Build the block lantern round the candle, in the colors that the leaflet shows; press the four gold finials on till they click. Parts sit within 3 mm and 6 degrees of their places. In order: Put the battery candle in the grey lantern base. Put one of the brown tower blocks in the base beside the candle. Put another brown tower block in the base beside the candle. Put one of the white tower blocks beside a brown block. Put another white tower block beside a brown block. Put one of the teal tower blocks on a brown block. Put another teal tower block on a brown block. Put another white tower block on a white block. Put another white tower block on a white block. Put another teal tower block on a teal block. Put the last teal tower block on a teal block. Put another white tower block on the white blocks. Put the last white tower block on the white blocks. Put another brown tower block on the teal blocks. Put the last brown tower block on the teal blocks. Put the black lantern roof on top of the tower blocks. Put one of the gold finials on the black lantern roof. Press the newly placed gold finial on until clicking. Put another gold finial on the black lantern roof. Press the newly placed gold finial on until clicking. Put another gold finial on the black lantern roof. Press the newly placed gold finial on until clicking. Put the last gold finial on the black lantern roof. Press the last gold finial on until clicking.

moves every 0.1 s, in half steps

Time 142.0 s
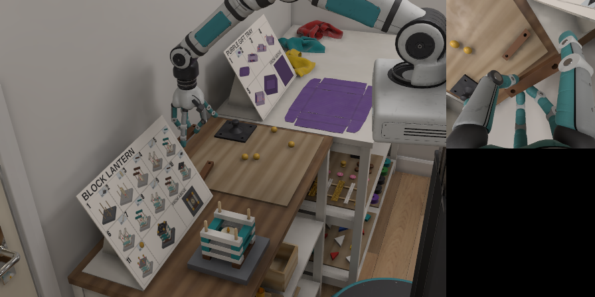C532 R464720642499600500412500547021t500481646i595469643m510515646r489515646l400468640e541596612

R546450434500498500500
R561480412
R566494406499498499500
R564498407499496499500
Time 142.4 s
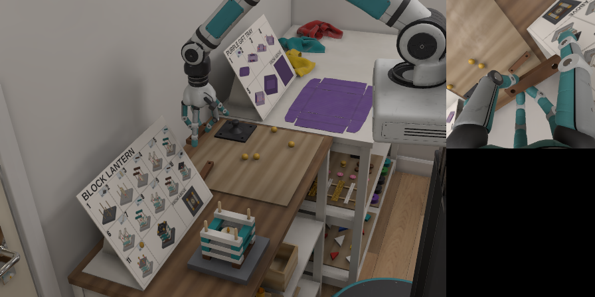C532 R475713625499600500411499546021t500481646i594469643m511515646r489515646l400468640e547580604

R561500407
R559500404500498500500
R552500399499498499500
R541502396499496499500
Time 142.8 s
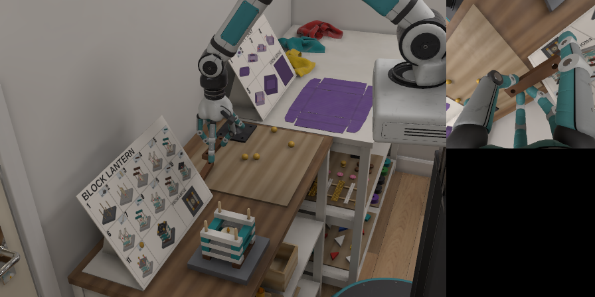C532 R487714604500600500410499544021t500481646i594469643m511515646r489515646l400468640e551572594

R532504393m500495498
R522506391500498500500
R512506392500498500500
R501508391
